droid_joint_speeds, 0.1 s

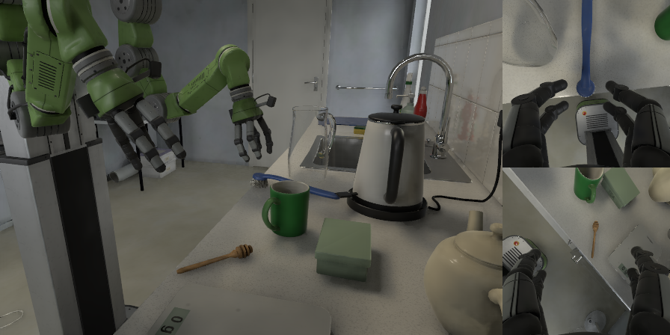R joints 29 -30 61 100 145 145 142, 440 -293 186, 43 17 -89, 75 -62 24, 126, tips 18 -74 147, 18 74 147, -18 74 147, -18 -74 147. L joints -13 -7 28 104 130 134 -134, 494 104 98, 30 -7 -95, -12 -99 3, 55, tips 18 35 147, 18 -35 147, -18 -35 147, -18 35 147. Torso joints 830. Camera 764 -755 339, -31 90 -30, 95 32 -1

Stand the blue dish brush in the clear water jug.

[0.00, 0.00, 0.00, 0.00, 0.00, 0.00, 0.00, 0.00, 0.000, 0.000, 0.000, 0.000, 0.000, 0.000, 0.000, 0.000, 0.000, 0.000, 0.000, 0.000, -0.01, 0.16, -0.34, -0.15, 0.37, -0.61, 0.38, 0.56, 0.000, 0.000, 0.000, 0.000, 0.000, 0.000, 0.000, 0.000, 0.000, 0.000, 0.000, 0.000, 0.000]
